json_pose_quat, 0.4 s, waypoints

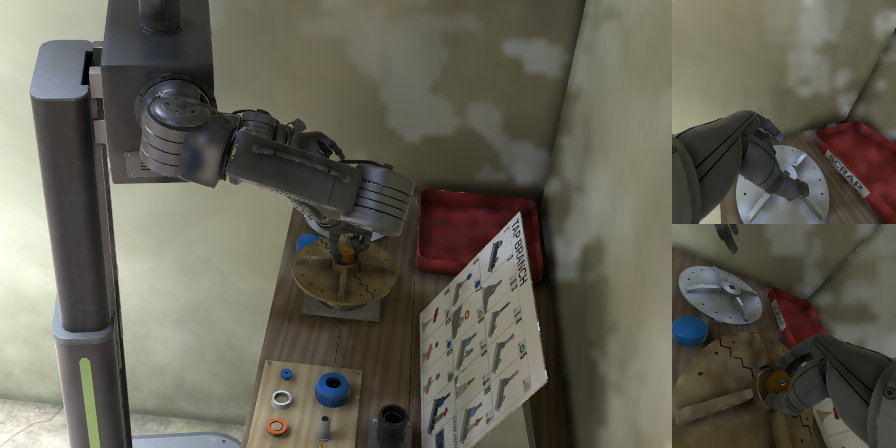R 381 15 106, 0 1 -100, 86 50 0, 29, tips 13 16 105, 20 57 105, 5 58 106, -8 33 55, -18 33 49. L 389 252 148, 71 -29 -64, -38 -92 0, 42, tips 13 -2 105, 13 -77 105, 5 -36 62, -8 -34 55, -18 -33 50. Base. Camera 93 -1470 1279, 14 79 -59, 99 -13 6
{"right": {"position": [0.381, 0.015, 0.106], "rotation": [0.003, -0.498, -0.867, -0.004], "gripper": 0.029, "thumb": [0.013, 0.016, 0.105], "index": [0.020, 0.057, 0.105], "middle": [0.005, 0.058, 0.106], "ring": [-0.008, 0.033, 0.055], "little": [-0.018, 0.033, 0.049]}, "left": {"position": [0.389, 0.252, 0.148], "rotation": [0.083, 0.889, -0.178, 0.413], "gripper": 0.042, "thumb": [0.013, -0.002, 0.105], "index": [0.013, -0.077, 0.105], "middle": [0.005, -0.036, 0.062], "ring": [-0.008, -0.034, 0.055], "little": [-0.018, -0.033, 0.050]}, "base": [0.000, 0.000, 0.000]}

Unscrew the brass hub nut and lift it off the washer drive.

{"right": {"position": [0.380, 0.014, 0.105], "rotation": [0.000, -0.543, -0.840, -0.001], "gripper": 0.009, "thumb": [0.014, 0.027, 0.103], "index": [0.019, 0.052, 0.104], "middle": [0.005, 0.052, 0.104], "ring": [-0.008, 0.033, 0.054], "little": [-0.018, 0.033, 0.048]}, "left": {"position": [0.389, 0.254, 0.148], "middle": [0.005, -0.037, 0.062], "little": [-0.017, -0.033, 0.050]}, "base": [0.000, 0.000, -0.001]}
